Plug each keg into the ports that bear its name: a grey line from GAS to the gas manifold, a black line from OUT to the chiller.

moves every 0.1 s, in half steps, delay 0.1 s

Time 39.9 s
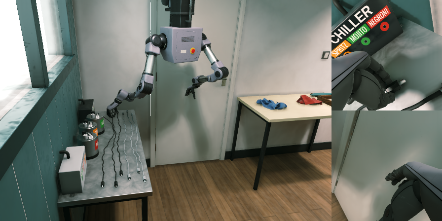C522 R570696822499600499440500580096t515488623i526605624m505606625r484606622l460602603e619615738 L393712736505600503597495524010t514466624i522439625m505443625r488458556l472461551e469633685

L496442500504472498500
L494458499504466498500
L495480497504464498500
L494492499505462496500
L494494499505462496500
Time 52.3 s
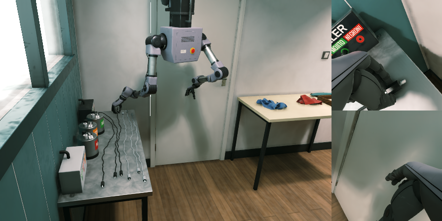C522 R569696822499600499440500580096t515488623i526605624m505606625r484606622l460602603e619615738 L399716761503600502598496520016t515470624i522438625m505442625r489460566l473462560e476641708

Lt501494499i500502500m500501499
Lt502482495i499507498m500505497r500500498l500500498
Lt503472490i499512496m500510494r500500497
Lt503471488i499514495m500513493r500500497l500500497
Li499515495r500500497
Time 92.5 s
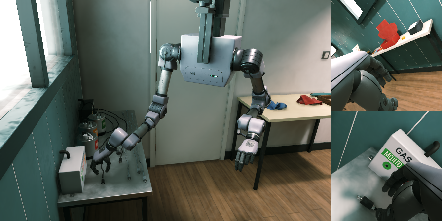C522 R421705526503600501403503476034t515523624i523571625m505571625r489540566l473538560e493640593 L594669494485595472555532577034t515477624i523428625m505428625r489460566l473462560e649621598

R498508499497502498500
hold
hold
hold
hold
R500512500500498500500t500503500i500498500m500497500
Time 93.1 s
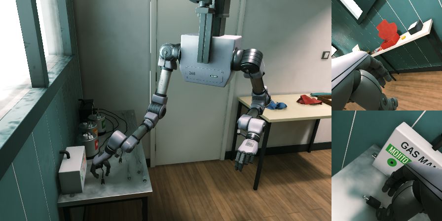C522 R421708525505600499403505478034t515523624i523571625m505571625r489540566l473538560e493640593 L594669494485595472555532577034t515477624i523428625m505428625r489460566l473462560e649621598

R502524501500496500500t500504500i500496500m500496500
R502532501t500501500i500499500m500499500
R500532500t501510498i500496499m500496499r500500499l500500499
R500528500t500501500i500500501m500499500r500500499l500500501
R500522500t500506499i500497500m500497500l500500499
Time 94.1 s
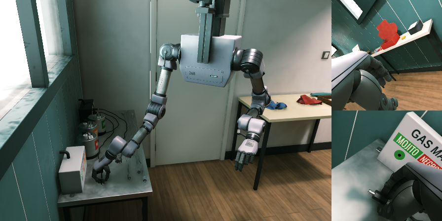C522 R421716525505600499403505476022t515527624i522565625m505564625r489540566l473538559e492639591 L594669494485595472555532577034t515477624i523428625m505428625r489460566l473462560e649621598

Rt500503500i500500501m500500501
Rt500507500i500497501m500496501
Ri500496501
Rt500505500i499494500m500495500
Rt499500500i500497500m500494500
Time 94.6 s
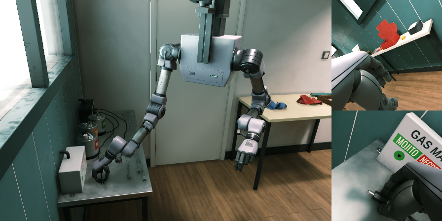C522 R421716525505600499403504476015t515532625i522563626m505561626r489540566l473538559e492639591 L594669494485595472555532577034t515477624i523428625m505428625r489460566l473462560e649621598

Ri500498499m500494500
Rt500502500i500496499m500499500
Rt502515496i499491498m500496498r500500499l500500499
Rt503527490i499487496m500492495r500500497l500500497
Rt504532486i499483494m500488493
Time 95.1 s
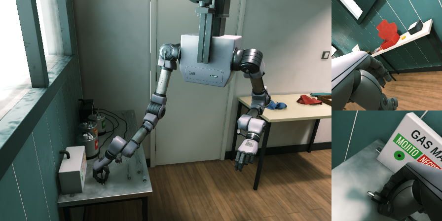C522 R421716525505600499403504476011t515532625i522560626m505557625r489540565l473538558e492639591 L594669494485595472555532577034t515477624i523428625m505428625r489460566l473462560e649621598

Rt504531487i499482493m500486493r500500497l500500498
Rr500500497l500500498
Rl500500498
Rt504531487r500500497l500500498
hold
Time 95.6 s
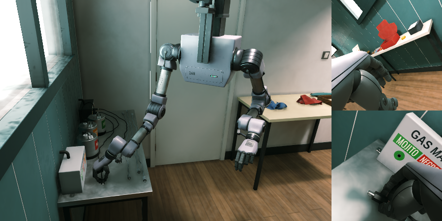C522 R421716525505600499403504476010t514533624i522560626m505557625r489540560l473538555e492639591 L594669494485595472555532577034t515477624i523428625m505428625r489460566l473462560e649621598

Ri498481493r500501497l500501498
hold
hold
R503480502504498500500m500486493r500501499l500501498
R502454504508496505500
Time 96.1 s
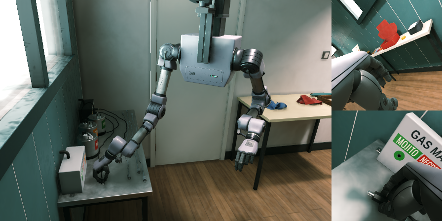C522 R421715525505600500403505476010t514533624i522560626m505557625r488541557l473539552e492639591 L594669494485595472555532577034t515477624i523428625m505428625r489460566l473462560e649621598

R498426515513492510500
R493416534519490514500r500501499l500501499
R487416558524488518500
R484424575528486520500
R483432584528486520500
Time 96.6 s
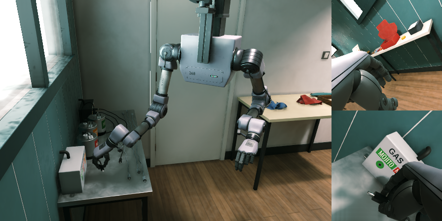C522 R418694536491598516406497467010t514533624i522560626m505557625r488543556l472540550e495641602 L594669494485595472555532577034t515477624i523428625m505428625r489460566l473462560e649621598

R483434584527486521500
R481432583527486521500
R483432584528486522500
R481438583529486521500
R479442586531486522500
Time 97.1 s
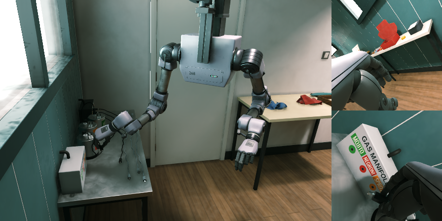C522 R413677558469588536412489453010t514533624i522560626m505557625r488543556l472540550e494640621 L594669494485595472555532577034t515477624i523428625m505428625r489460566l473462560e649621598

R475448586528486522500
R472452586528486522500
R472458586528486522500
R471464584528486522500
R468472586530486524500
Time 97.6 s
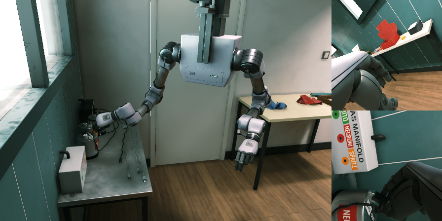C522 R406664581448569551422486439010t514533624i522560626m505557625r488543556l472540550e486631644 L594669494485595472555532577034t515477624i523428625m505428625r489460566l473462560e649621598

R465478587530486524500
R464484584528486522500
R463490583528486522500
R459496585530486524500
R457500584529486521500
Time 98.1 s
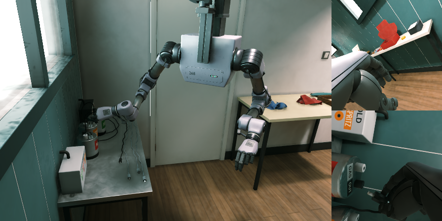C522 R395659603429541558433489426010t514533624i522560626m505557625r488543556l472540550e474611663 L594669494485595472555532577034t515477624i523428625m505428625r489460566l473462560e649621598

R458500582529486521500
R457500584528486522500
R455502587528486522500
R452506585527486521500
R441512576523488517500
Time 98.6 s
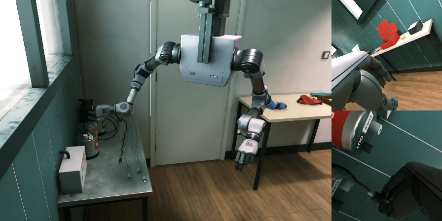C522 R383659625417512554445497416010t514533624i522560626m505557625r488543556l472540550e465596670 L594669494485595472555532577034t515477624i523428625m505428625r489460566l473462560e649621598

R434516565516492512500
R435516547509496508500
R448516534505498503500
R472510518
R489504507
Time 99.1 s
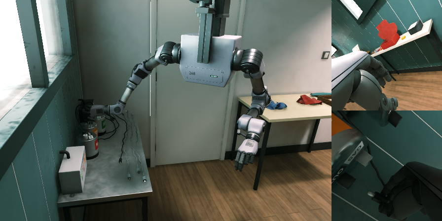C522 R370662636414502551449501414010t514533624i522560626m505557625r488543556l472540550e463598667 L594669494485595472555532577034t515477624i523428625m505428625r489460566l473462560e649621598

R498500499500500500500
hold
R502502501499500502500
R501508503494500506500
R500516504489500507500
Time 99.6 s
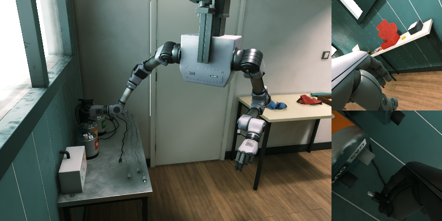C522 R369663637414501551449499414010t514533624i522560626m505557625r488543556l472540550e464599666 L594669494485595472555532577034t515477624i523428625m505428625r489460566l473462560e649621598

R501524503487500509500
R501528503487500509500
R502526501
R502522501496500502500
R499516502
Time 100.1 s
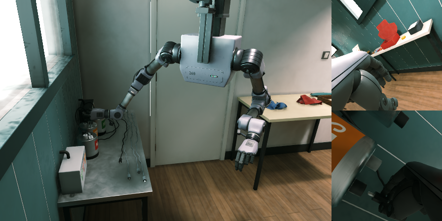C522 R370669637414501551449489414010t514533624i522560626m505557625r488543556l472540550e467608662 L594669494485595472555532577034t515477624i523428625m505428625r489460566l473462560e649621598

R499516502
R502514501499500497500
R503514502
R505510503
hold
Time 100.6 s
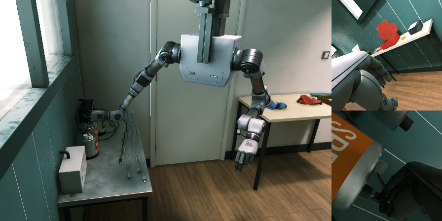C522 R370671637414501551449489414010t513533624i522560626m505557625r488543556l472540550e468611660 L594669494485595472555532577034t515477624i523428625m505428625r489460566l473462560e649621598

hold
hold
R507512504t508541479i498476489m500480489
R510518504499500497500t508543476i498474488m500479488
R510520504500502496500t508544476
R510522506m500478488
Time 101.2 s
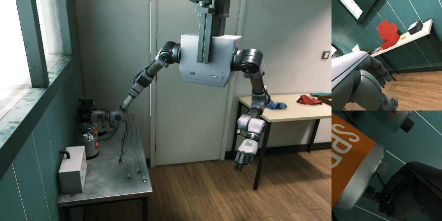C522 R370672637414502550450488414010t512534624i522560626m505557625r488543556l472540550e469611660 L593669494485595472555532577034t515477624i523428625m505428625r489460566l473462560e649621598

R514526508
R518530509499500494500
R518530509500500493500i498472488m500477487
R520532510
R518532513
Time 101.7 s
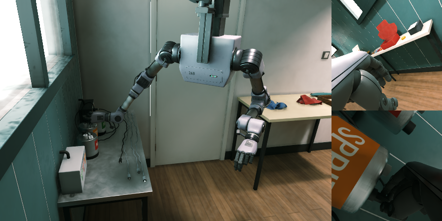C522 R371674637414502550450488414009t511535624i522561627m505559626r488543556l472540550e470613659 L593669494484595472555532577034t515477624i523428625m505428625r489460566l473462560e649620598

R514530516
R506520513503502495500
R498510511502502497500
R495508511502502497500
hold
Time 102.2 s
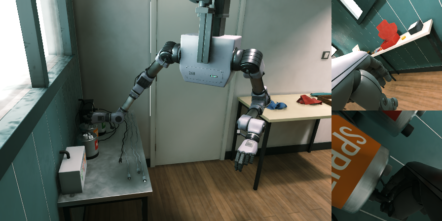C522 R371674636414502550450487414009t511535624i522561627m505559626r488543556l472540550e469613659 L594669494485595472555532577034t515477624i523428625m505428625r489460566l473462560e649621598

hold
Rt510543476i498471487m500475486
hold
hold
hold
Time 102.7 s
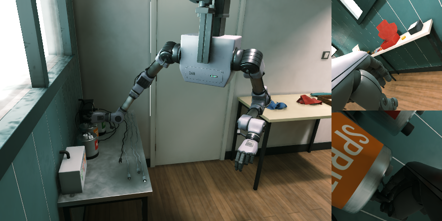C522 R370674636414502550450488414009t511535624i522561627m505559626r488543556l472540550e469613659 L594669494485595472555532577034t515477624i523428625m505428625r489460566l473462560e649621598

R501506506501500498500t509540479i498474488m500478487l500500501
R502502501500500500500t506524490i499486494m500489493r500499504l500499504
R499502502t504500499i500502498m500504498r500497507l501497506
Rt503489500i501508499m500511499r500499506l500499505
Rt504488501i501509499m500511500r500499506l500499505
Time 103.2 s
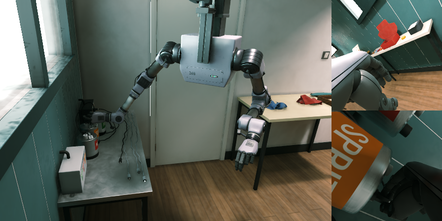C522 R371674636413502550450487414012t513534624i522562625m505561625r489540561l473538555e469613659 L594669494485595472555532577034t515477624i523428625m505428625r489460566l473462560e649621598

Rt501490501i501507500r500500504
Rt500497500i500502500m500502500
Rr500500501
R504500498t500499500i500501500m500501500
R522496488t500495500i500504500m500504500
